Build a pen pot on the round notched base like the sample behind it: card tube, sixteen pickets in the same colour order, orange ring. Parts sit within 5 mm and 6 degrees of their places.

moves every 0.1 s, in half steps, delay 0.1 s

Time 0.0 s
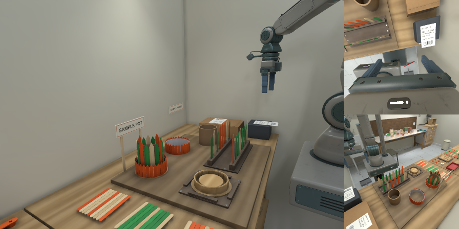C511 R605522475499600501561500579110e641434399

hold
R490502501500504500500
R473506502500508500500
R454512502500516500500
R442516504500526500500
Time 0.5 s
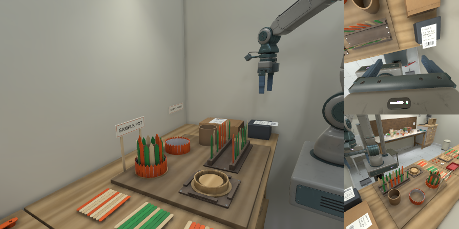C511 R600523475499600501566500575110e638434401

R434516504500534500500
R430516506500536500500
R428518506500536500500
R428518506500536500500
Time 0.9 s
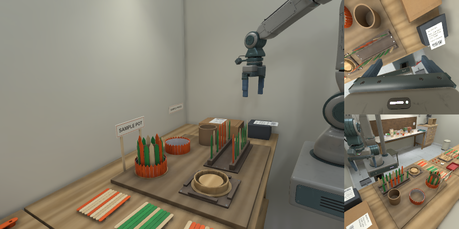C511 R585527476500600501583500555110e630434408

R430518504500536500500
R430518504500536500500
R430518506501538502500
R430518506501538502500
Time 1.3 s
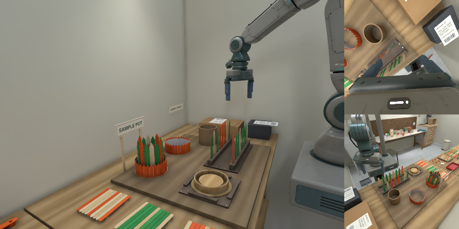C511 R570531477500600500595500530110e620435415

R430520506500536500500
R430522506500536500500
R432526505500536500500
R436530504500536500500
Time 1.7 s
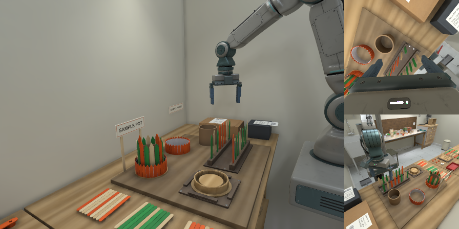C511 R555535478500600500600500504110e610439421

R438536503500536500500
R439538505501536502500
R449540504501530502500
R463540502500520500500
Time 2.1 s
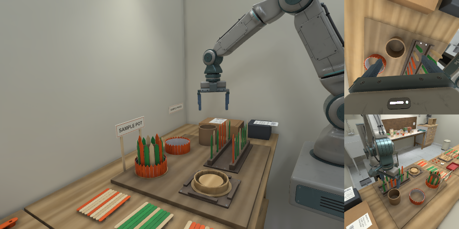C511 R542543479500600500598500478110e598443425

R478534503500510500500
R490526501
R500516500
hold
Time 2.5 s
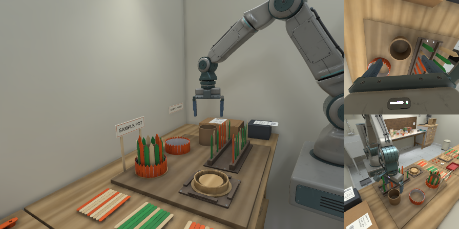C511 R539549479500600500596500474110e594446427

R500500500
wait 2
R500504500
R499518504501502502500
R499536509
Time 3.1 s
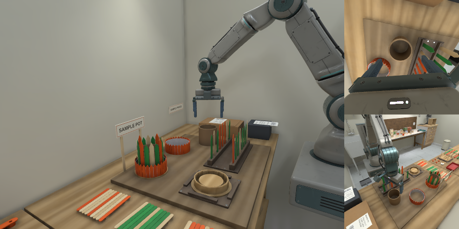C511 R539551479500600500596500473110e594446428

R498556513
R498566513503500501500
R501564508
R501552502
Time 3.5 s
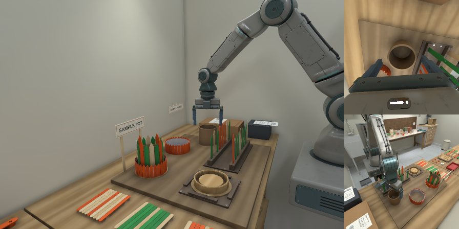C511 R539564482499600501596501473110e588451432

R500536500
R500524500
hold
hold
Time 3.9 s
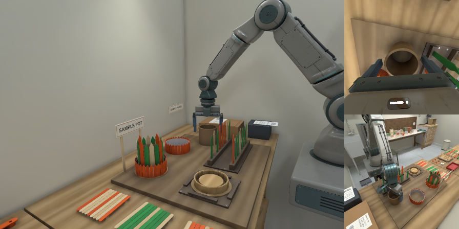C511 R539570482499600501596501473110e586453434

R500500500
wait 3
R500500500500500500473
hold
hold
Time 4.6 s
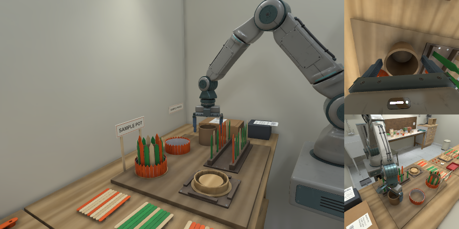C511 R539570482499600501596501473088e586453434

hold
hold
hold
R500476500
R499452498500502500500
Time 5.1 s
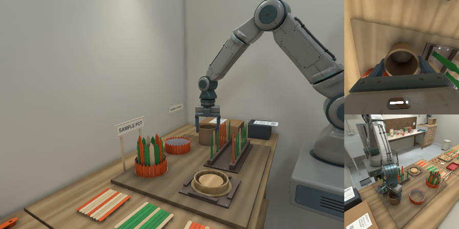C511 R539568482499600501596501473086e586452433

R496428487500504500500
R488418470500506500500
R475434443500508500500
R465460417500508500500
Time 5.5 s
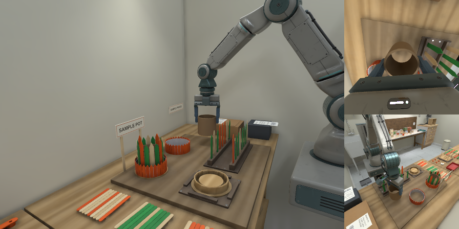C511 R536553475498600501595502469086e592446426

R459482404499506498500
R457490400500506500500
R457494400500508500500
R457494400500508500500
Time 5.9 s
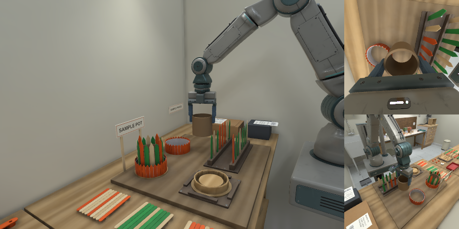C511 R527550454499600501593502464086e592444416

R455494401500508500500
R457494400500506500500
R463494398500506500500
R471494398500508500500
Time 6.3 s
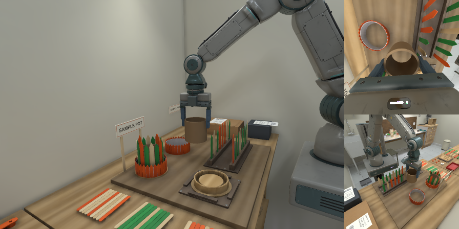C511 R518549432499600502591502459086e590444409

R492494397500508500500
R513496397500508500500
R535498400500506500500
R547502403498506501500
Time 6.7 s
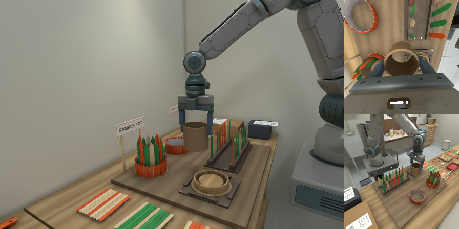C511 R519548410499600502589502454086e594442401

R540512403498508501500
R528524405500508500500
R513534422
R504538446500502500500
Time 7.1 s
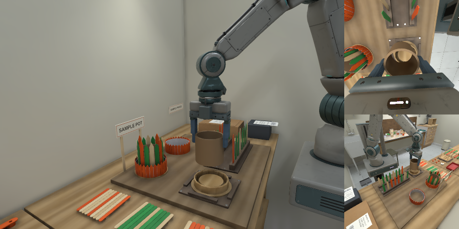C511 R526553391499600502586502450086e597441395

R500534475
R499524492
R500512500
hold
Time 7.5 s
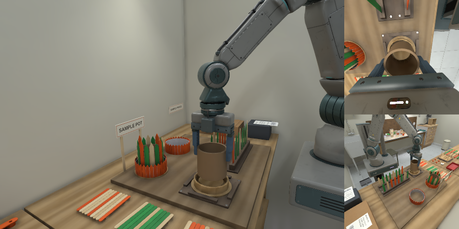C511 R526559387499600502586502449086e593443394

hold
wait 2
R498506501
R496512499
R496518499
